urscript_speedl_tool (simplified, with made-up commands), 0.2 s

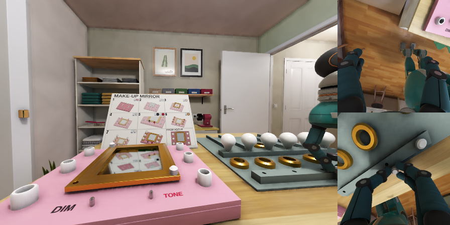R 386 129 255, 0 100 0, 90 -1 -43, 8, tips 0 -13 147, 12 12 148, -12 13 147. L -358 -47 15, 0 100 0, 94 0 34, 126, tips 0 75 145, 12 -74 147, -12 -74 147. Base. Head -20 2. Camera 171, 0 3 100, 100 0 0

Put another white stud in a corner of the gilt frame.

right: speedl(in_tool([0.000, 0.000, 0.000, 0.00, 0.00, 0.00]), a=5)
right: rq_move(255)
right: set_thumb([0.000, 0.002, -0.011])
right: set_index([0.000, 0.002, -0.007])
right: set_middle([0.000, 0.005, -0.007])
left: speedl(in_tool([0.000, 0.000, 0.000, 0.00, 0.00, 0.00]), a=5)
left: rq_move(0)
left: set_thumb([0.000, 0.000, 0.000])
left: set_index([0.000, 0.000, 0.000])
left: set_middle([0.000, 0.000, 0.000])
set_base([0.000, 0.000, 0.00])
set_head([0.00, 0.00])
